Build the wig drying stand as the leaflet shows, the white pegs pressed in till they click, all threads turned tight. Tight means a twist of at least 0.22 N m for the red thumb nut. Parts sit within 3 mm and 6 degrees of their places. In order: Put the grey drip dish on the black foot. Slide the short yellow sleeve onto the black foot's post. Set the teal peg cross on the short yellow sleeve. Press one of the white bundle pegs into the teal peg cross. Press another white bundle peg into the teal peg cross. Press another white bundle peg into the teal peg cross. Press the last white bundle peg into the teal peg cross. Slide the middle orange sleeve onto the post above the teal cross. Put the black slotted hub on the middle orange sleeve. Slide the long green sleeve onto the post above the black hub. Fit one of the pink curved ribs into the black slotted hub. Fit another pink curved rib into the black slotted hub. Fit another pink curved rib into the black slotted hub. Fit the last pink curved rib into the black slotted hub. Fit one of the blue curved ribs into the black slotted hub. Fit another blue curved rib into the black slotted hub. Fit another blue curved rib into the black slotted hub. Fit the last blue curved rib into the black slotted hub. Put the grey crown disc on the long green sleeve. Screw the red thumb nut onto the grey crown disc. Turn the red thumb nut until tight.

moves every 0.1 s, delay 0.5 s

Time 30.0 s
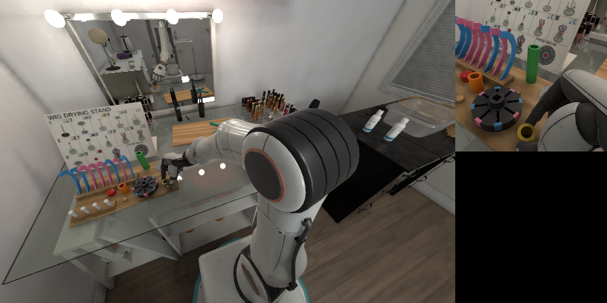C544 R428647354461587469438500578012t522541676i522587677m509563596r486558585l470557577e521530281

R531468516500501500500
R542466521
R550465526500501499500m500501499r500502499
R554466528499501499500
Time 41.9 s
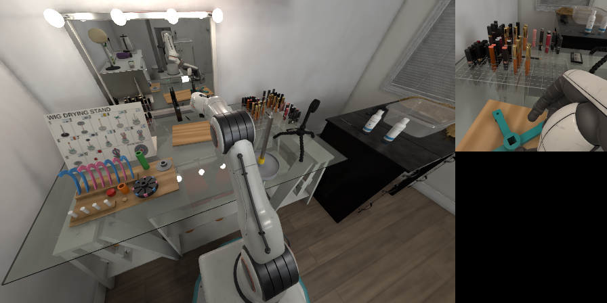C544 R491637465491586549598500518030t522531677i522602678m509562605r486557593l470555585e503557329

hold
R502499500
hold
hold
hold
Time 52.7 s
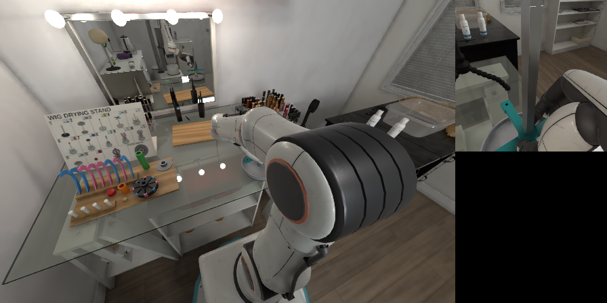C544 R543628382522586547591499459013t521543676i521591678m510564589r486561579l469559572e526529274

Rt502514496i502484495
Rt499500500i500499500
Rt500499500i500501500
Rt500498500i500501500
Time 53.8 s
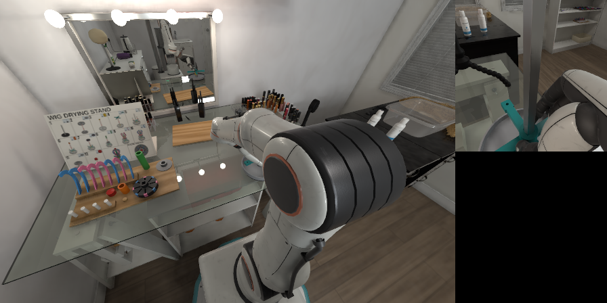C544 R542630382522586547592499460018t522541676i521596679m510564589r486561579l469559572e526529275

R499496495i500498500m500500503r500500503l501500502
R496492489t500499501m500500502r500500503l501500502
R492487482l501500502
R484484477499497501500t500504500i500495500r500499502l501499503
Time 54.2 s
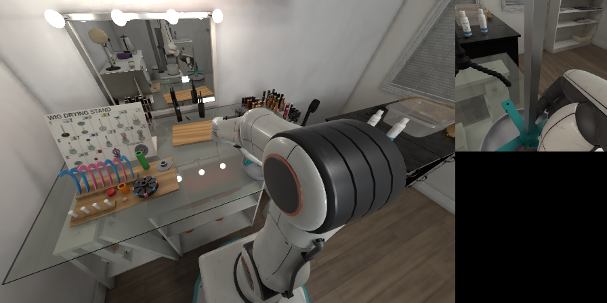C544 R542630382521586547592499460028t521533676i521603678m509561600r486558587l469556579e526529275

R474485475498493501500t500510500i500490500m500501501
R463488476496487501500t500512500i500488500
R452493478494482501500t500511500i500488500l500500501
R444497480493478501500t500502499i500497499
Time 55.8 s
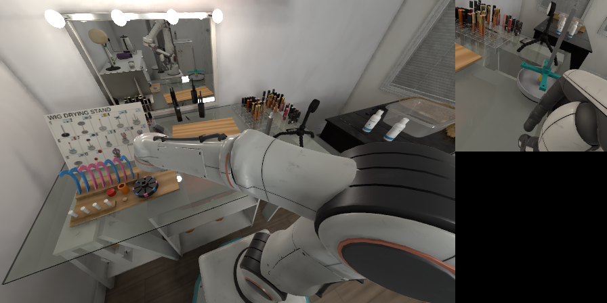C544 R471621352492596526588494548000t521551675i523581677m509561605r486557593l470556584e534529266

R433500483496473495500
R434503482497473495500
R435508482498473495500
R435514483499474495500
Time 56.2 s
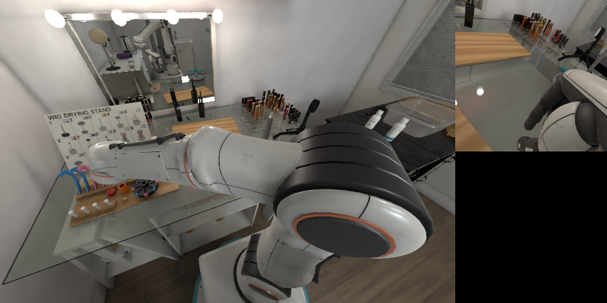C544 R442621344493599515562493578003t521548677i522584678m509562606r486557594l470556585e521529272

R436520483500475495500
R442522484501477495500
R448521485501479496500
R460517488501483498500
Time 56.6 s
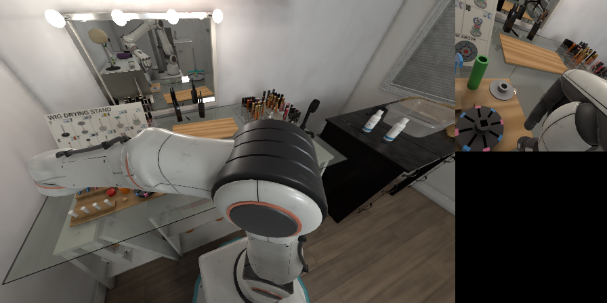C544 R414623335500600507526493596003t521548677i522584678m509562606r486557594l470556585e505532275

R474512492500488500500
R485506495500493501500
hold
hold
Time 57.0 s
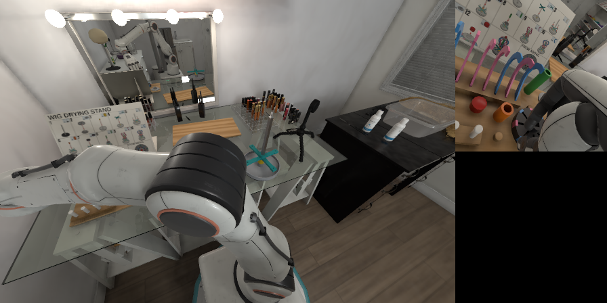C544 R388631328508599509490492599003t521548677i522584678m509562606r486557594l470556585e488538276

hold
hold
hold
R501499501
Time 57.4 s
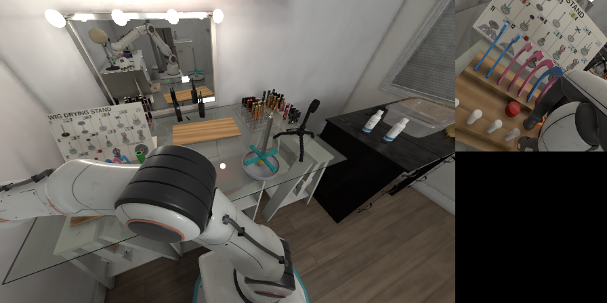C544 R378636325509599510475492597003t521548677i522584678m509562606r486557594l470556585e483541275

hold
hold
hold
R500500500t500497500i499504500
R499503500
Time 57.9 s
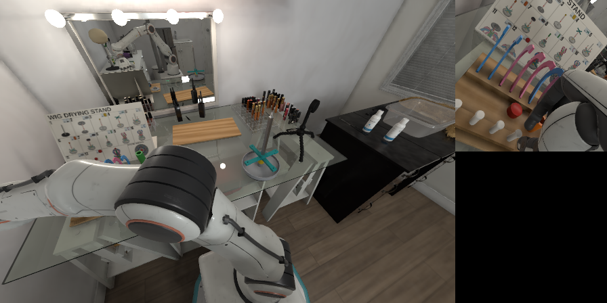C544 R378636325508599510475492596003t521548677i522584678m509562606r486557594l470556585e484541276

R498507501
R498510501
R499512501
R500511500
R501508500
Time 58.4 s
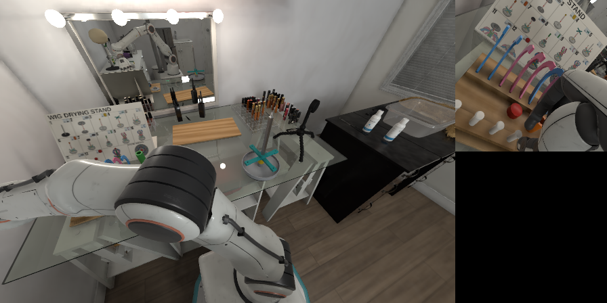C544 R377637325508599510475492596006t521546677i522586678m509562606r486557594l470556585e483541276

R501505500
hold
hold
Rt500503500i500498500
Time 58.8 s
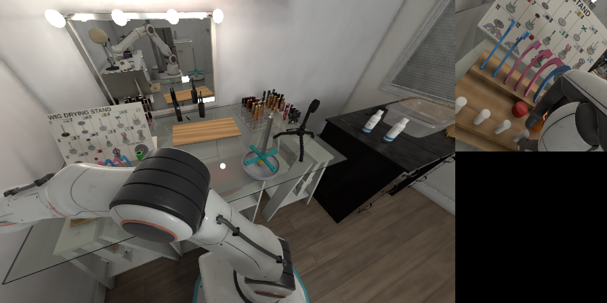C544 R376642326508599510475492596008t521545677i522587678m509562606r486557594l470556585e481542276

Rt500506500i500496500
hold
Rt500505500i501495500
Rt500504500i501495500
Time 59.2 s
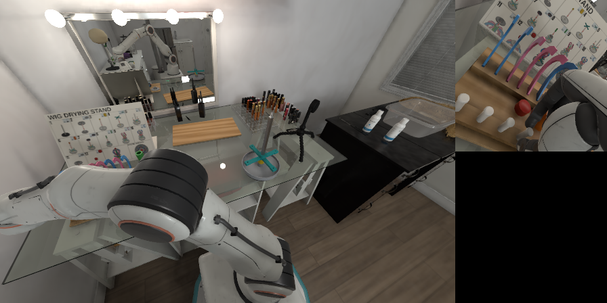C544 R376644326508599510475492596008t521545677i522587678m509562606r486557594l470556585e480543276

Rt500499500i500498500
Rt500503499i500497499m500500499r500500499l500500499
Rt501507498i501495498m500499495r500500496l500500496
Ri501496498
R501498500t501508498i501495499m500500495r500500496l501501496
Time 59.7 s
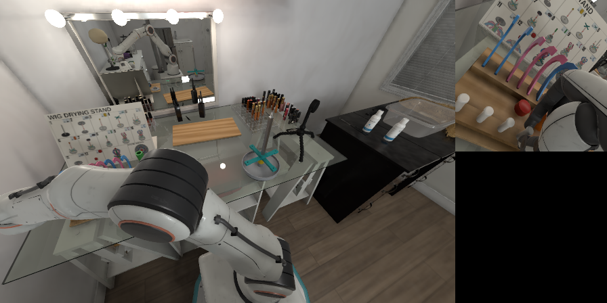C544 R376644326508599510475492596000t521551677i523582678m509562606r486557594l470556585e480543276

R501497500m500500495r500500496l501501496
R501496500r500500496
R501497500t501506498i501494498m500500496r500501496l500501497
Rm500500496r500501496l500501497
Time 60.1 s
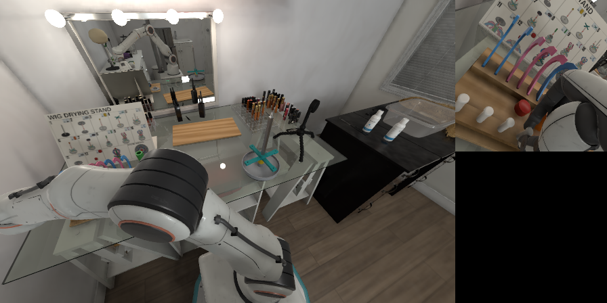C544 R376644326508599510475492596000t521552677i523581678m509561603r486557591l470556583e480543276

hold
Rm500501497r499501497l500501497
hold
hold
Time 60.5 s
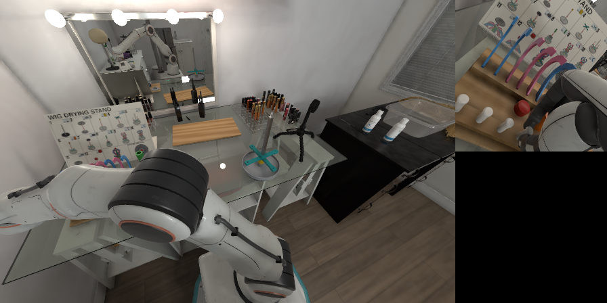C544 R376643326508599510475492596000t522552677i523581679m509561597r486557587l470557578e481542276

R501500500m500501499r500502499
R501501500
R501502500
Rt500505499i500496499
R501500500t500502500i500499500
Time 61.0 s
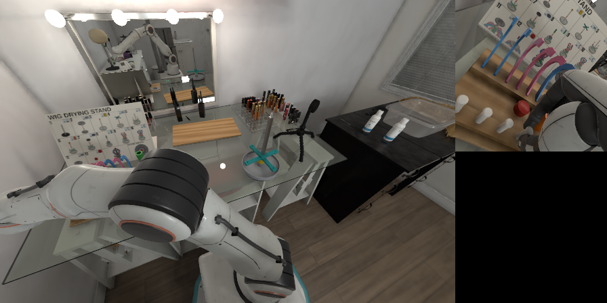C544 R376643326508599510475492596000t522552676i523581678m509563593r486558582l469558574e481542276

Rt500499500i500501500r500499500
Rt500499500i500501500
Rt500498500i500502500
Rt501498500i500503500
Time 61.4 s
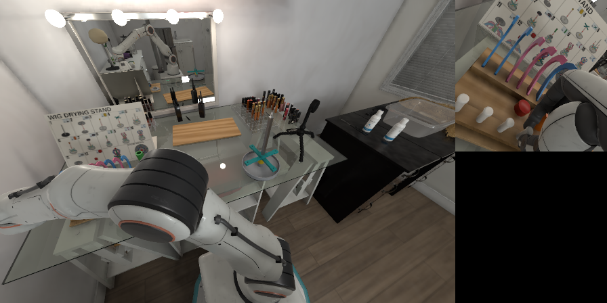C544 R376644326508599510475492596000t522552676i523581678m509564592r486560581l469558574e480543276

Rt501497500i500503500
Rt500497500m500500503r500499503l500499502
Ri499502500m500498506r500500505l500499504
Rm500499505r500499505l500499504
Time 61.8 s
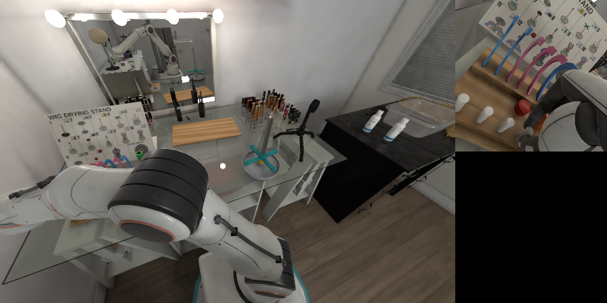C544 R376644326508599510475492596002t521550677i523582678m509564592r486559581l469558574e480543276

Rm500497506l502497505
Rm500498506r500500503l501497505
R500499500r500500503l501498504
Rm499500503r500500503
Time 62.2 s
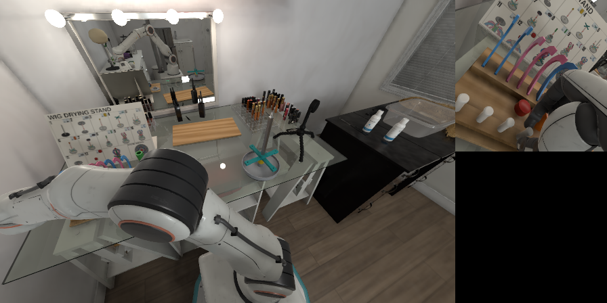C544 R376644326508599510475492596006t522547677i523586678m509563595r486558584l469557576e480543276

Rm499501502r499500503l500501502
R501500499r499500503
Rt500506500i500494500m500502502r500499503l500501502
R501499500
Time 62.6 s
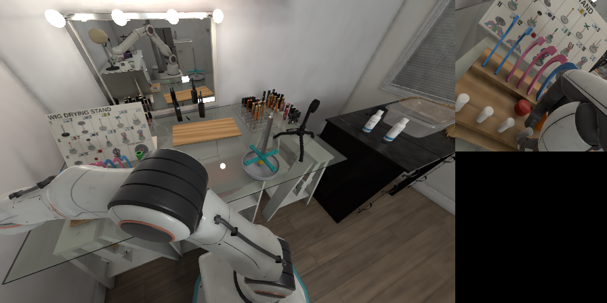C544 R376644326508599510475492596005t522547677i522586678m509560602r486558589l470554582e480543276

Rt500506500i501494500
Rt500501500i501496500
Rt500504498i501495498m500500499r500500499l501500499
Rt501507497i501493497m500499495r500500496l501500496
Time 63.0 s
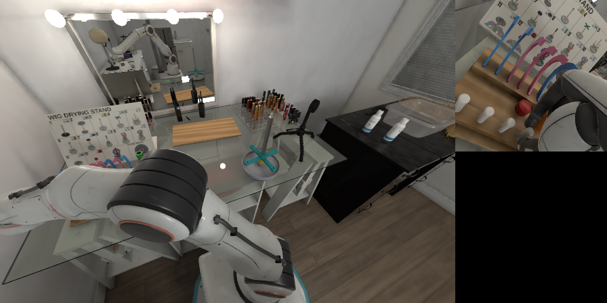C544 R376644326508599510475492596004t522548677i522585679m509561604r486558592l470555584e480543276

hold
R501498500t501508498i501494498m500500495r500500496l501501496
R501497500m500500495r500500496l501501496
R501496500r500500496
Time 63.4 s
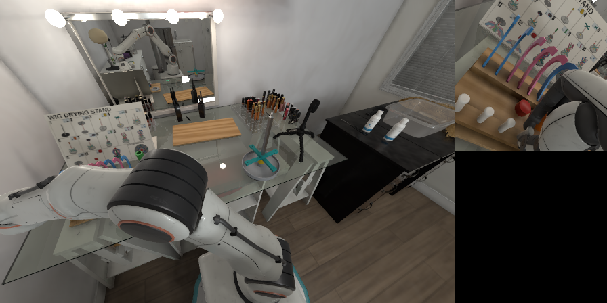C544 R376644326508599510475492596000t521551677i523581679m509562605r486557593l470555584e480543276

R501497500m500500496r500501496l500501497
Rm500500496r500501497l500501497
hold
Rm500501497r499502498l500501498
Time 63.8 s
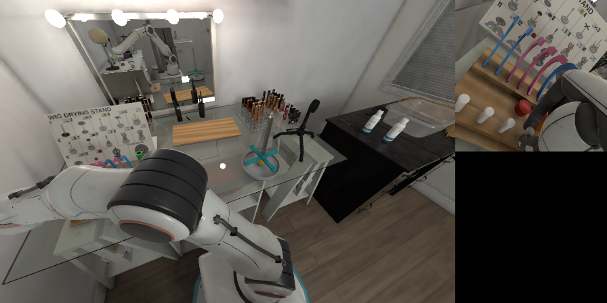C544 R376643326508599510475492596000t522552676i523580678m509562599r486557588l470556579e480543276

hold
hold
R501496500t501511497i501490497m500500499r500502498
R501493500t501513496i501487496m500500498l500501499
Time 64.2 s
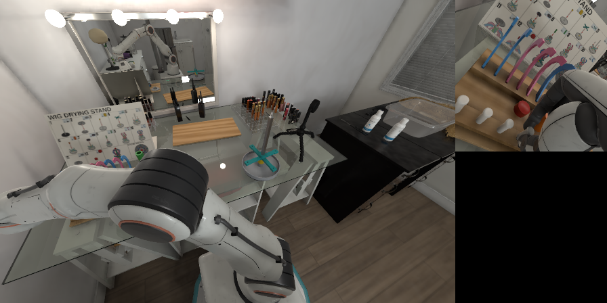C544 R376643326508599510475492596000t522552676i523580678m509562594r487557584l470558575e480543276

R502486500i502487496m500501498r500502498l500501498
R505479501m500501498r499501498
R513474506t502513496
R523473513
R536477520
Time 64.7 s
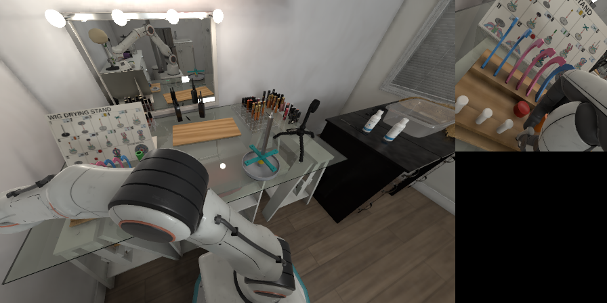C544 R376641326508599510475492596000t522552676i523580678m509563592r486560581l469559574e481542276

R547481525
R553485529
R556487530
R557487531
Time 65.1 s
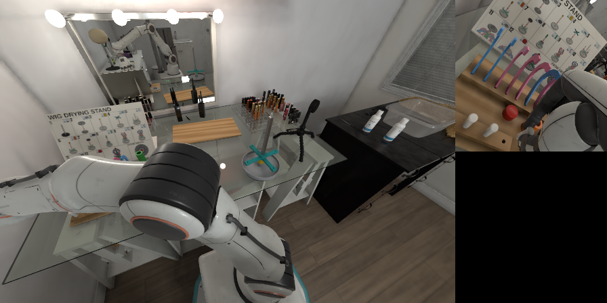C544 R382631329508599510475492596000t522552676i523580678m509564590r485561580l469559573e488538276

R557486531
R557487531
R557487531
R558487532
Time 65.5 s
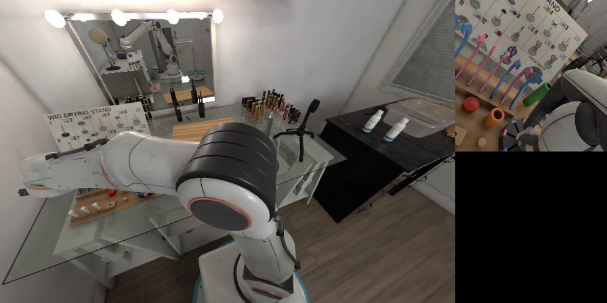C544 R403625341507599510475492596000t522552676i523580678m509564590r485561580l469559573e507531276

R558486532
R556487530
R556487530
R557487531501501498500
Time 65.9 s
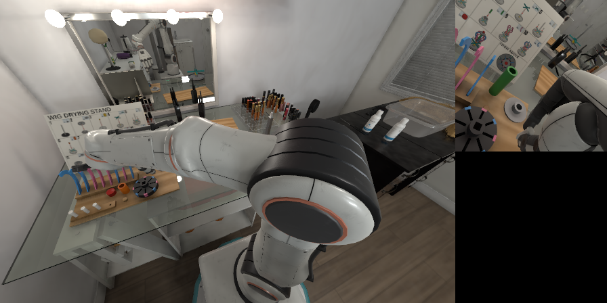C544 R428619355507599509475493596000t522552676i523580678m509564590r485561580l469559573e525529271

R558486532
R556487531
R556487531501500499500
R557486531
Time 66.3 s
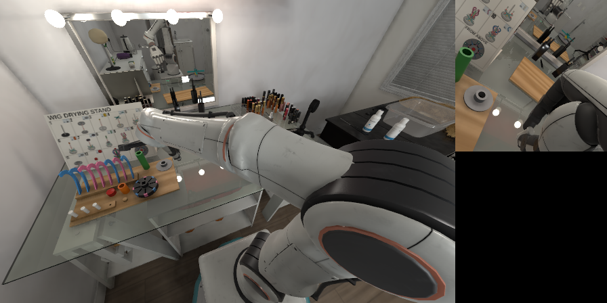C544 R452614369507599509475493596000t522552676i523580678m509564590r485561580l469559573e536529262

R557487531
R557487532
R557487531
R556487531501500498500
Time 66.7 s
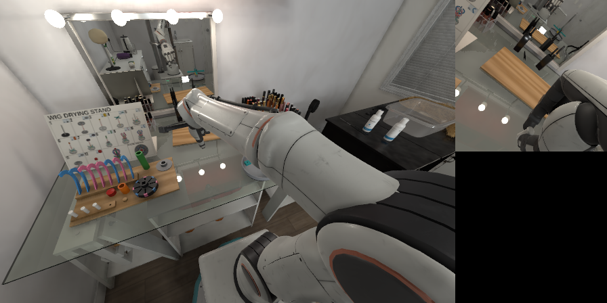C544 R477608383507599509475493596000t522552676i523580678m509564590r485561580l469559573e535530256

R556487531
R556487531
R556487531
R556488530
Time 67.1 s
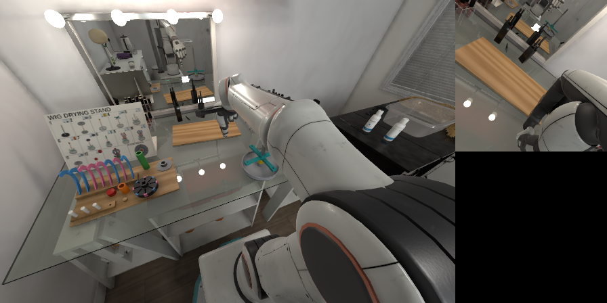C544 R502602397507599510475492596000t522552676i523580678m509564590r485561580l469559573e529530258

R555489528
R550495518
R543503504
R534515485
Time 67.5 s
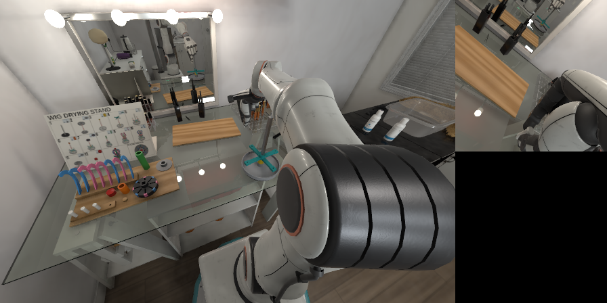C544 R527597411507599510474492596000t522552676i523580678m509564590r485561580l469559573e527529270

R526525469
R521531458
R517534456
R514535461
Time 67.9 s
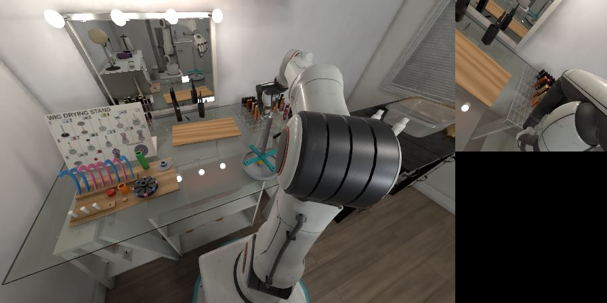C544 R549595419507599510474492596000t522552676i523580678m509564590r485561580l469559573e530530281

R510532472
R505527483
R502521492
R500514498
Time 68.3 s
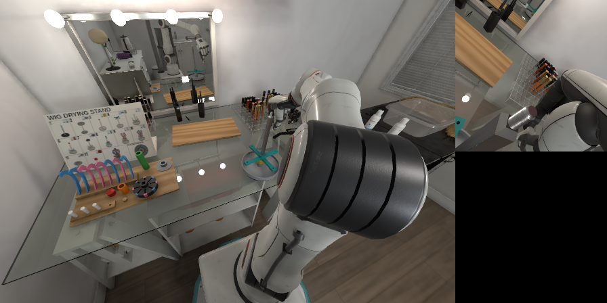C544 R559608403508599512475491596000t522552676i523580678m509564590r485561580l469559573e527529271

R500509500t503513496m500500499
hold
R500500499
hold
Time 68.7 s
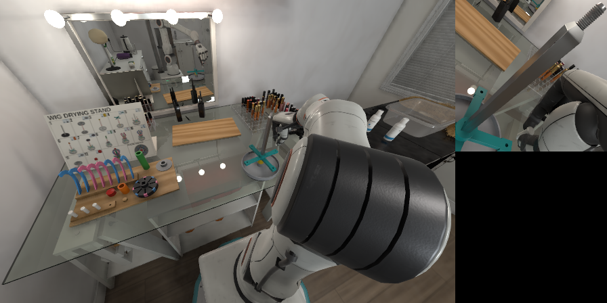C544 R562620394508599511475491596000t522552676i523580678m509564590r485561580l469559573e526529268

hold
hold
hold
hold
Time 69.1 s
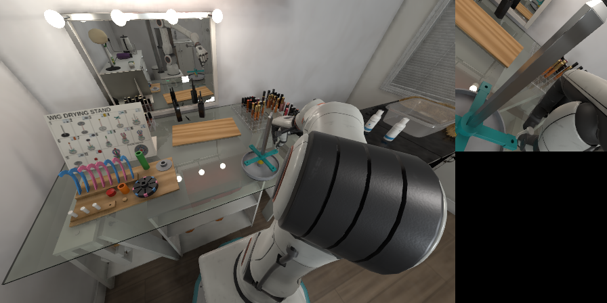C544 R563622394508599511475492596000t523552676i523580678m509564589r485561580l469559573e526529268

R499500500
hold
hold
R500499499
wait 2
R500501499
R500502499
R501503498
R501504498499500501500
R500504498
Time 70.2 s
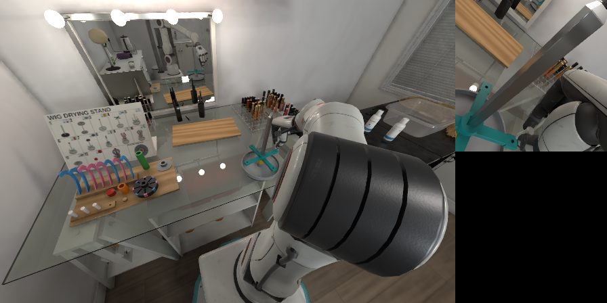C544 R562622394508599511475492596000t523552676i523580678m509564589r485561580l469559573e526529268

R500504499
R500503499
R500502500
hold
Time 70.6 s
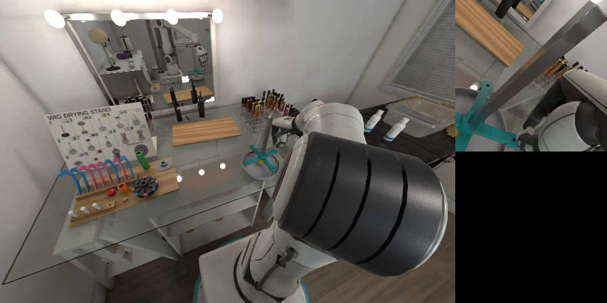C544 R563624393507599510475492596000t523552676i523580678m509564589r485561580l469559573e526529269

hold
hold
R500501499
R500502499
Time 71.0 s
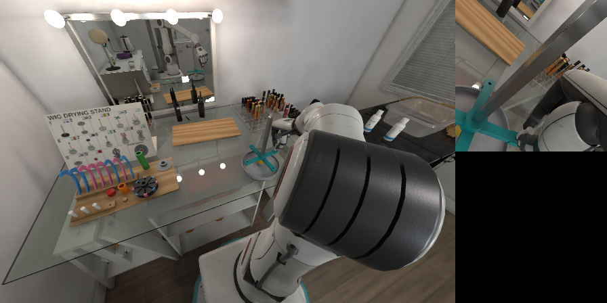C544 R563625393507599510475492596000t523552676i523580678m509564589r485561580l469559573e527529269

R500503500
R500504500
hold
hold
hold
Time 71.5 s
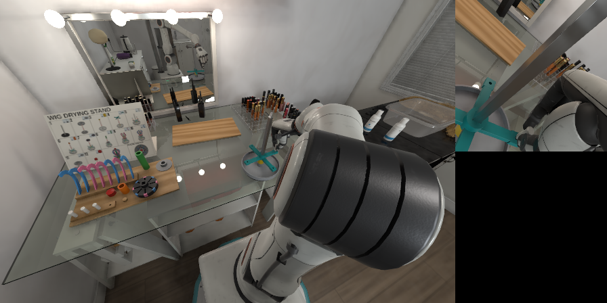C544 R563626393507599510475492596000t523552676i523580678m509564589r485561580l469559573e527529269

R500503500t502522492i503478492m500499501r500500501l501499501
R501505500t504535486i506466485m500499502
R501508499t504538483i507463482m500500501
R500510499t505538483m500501500r500500499l500501499
R500513500i508463481m500501499
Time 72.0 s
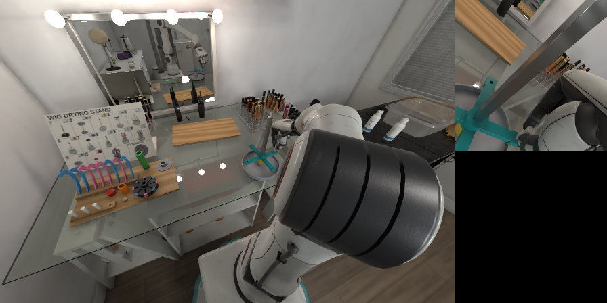C544 R563626393507599510475492596000t523552676i523580678m509564589r485561580l469559573e527529269

R500514500i507462481m500500499r500501498
R500513500
Rt504538483
R499510500
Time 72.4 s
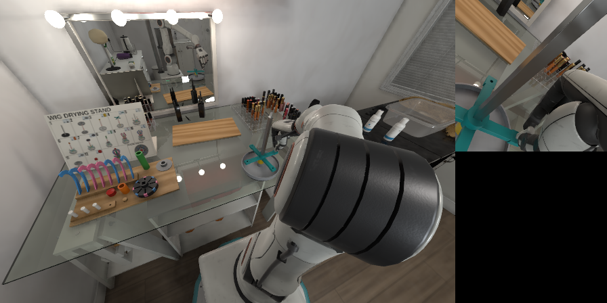C544 R563627393507599510475492596000t522554676i523580678m509564590r485561581l469559573e527529270

R499507500
R499504500
R499501500
hold
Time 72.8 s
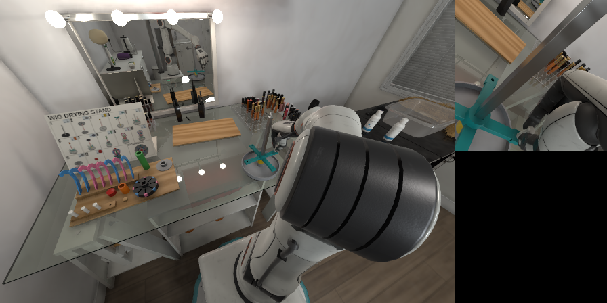C544 R563628393507599510475492596000t523554676i524579678m509564589r486561579l468560572e527529271

hold
hold
Rt502520493i503480492
Rt500499500i500499500
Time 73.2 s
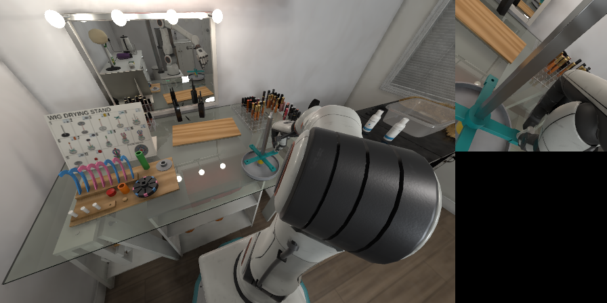C544 R563628393507599510475492596000t522553676i524579678m509564589r486561579l468560572e527529270

Ri500501500
Rt500499500i500501500
Rt500499500i500502500
R500501499t500498500i500502500
Rt500493500i499506499m500498504r500497504l501497503
Rm500499505r500496505l500498504
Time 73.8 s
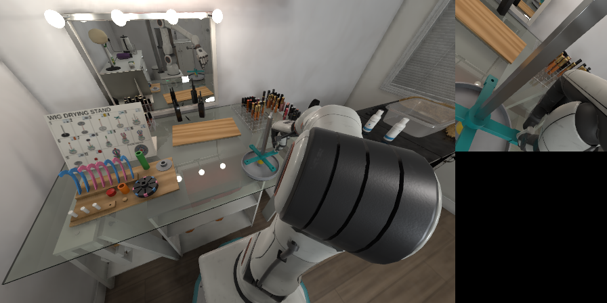C544 R563628393507599510475492596000t522551676i523581679m509564589r486561579l468560572e527529270

Rt499496500m500499511r500497510l501497508
Ri499502500m499501507l501500505
R500498500m499500504r500499505l501500503
R500495500m500500503r500500503l501500502
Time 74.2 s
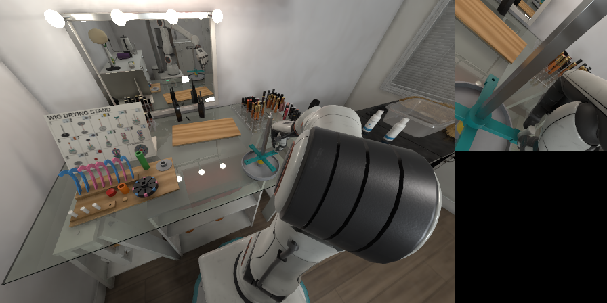C544 R563628393507599510475492596004t522549676i523584678m509563590r486561580l469559573e527529270

R500489500m500500503r500500503l500500502
R500482500m500500503r500500503l500500502
R498475503t500504500i500497500m500500504l501499503
R496469509l501499503
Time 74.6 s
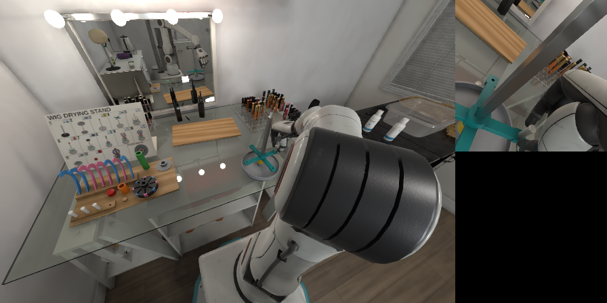C544 R563628393507599510475492596010t521545676i522588678m509563600r486557590l469557580e527529270

R493464520i500497500r500500501
R488461532t501508498i501493498m500500499r500500499l500500499
R484461540t500500501i500499500m499500500r500500501l500500501
R481463545t500506498i500495498m500500499r500500499l500500499
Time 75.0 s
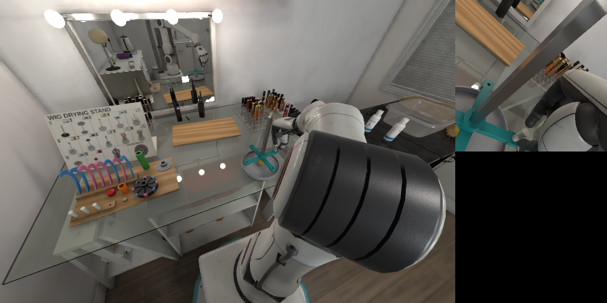C544 R563621394507599510475492596009t521545676i522588678m509562603r486557593l469556582e526529268

R476470538t501513496i502488496m500500496r500501496l501501497
R468478524501499500500t500498500i500502501m500500501r500501500l501500500
R459489505i499506503r500500502
R451501488502498500500m500500503r500500503
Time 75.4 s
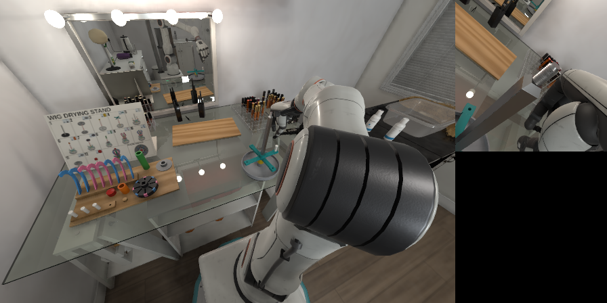C544 R558604407507599509475493596000t522552676i523582677m509562604r486557593l470556584e529529274

R446509475
R444512469501499501500
R442513467501498501500
R443514468
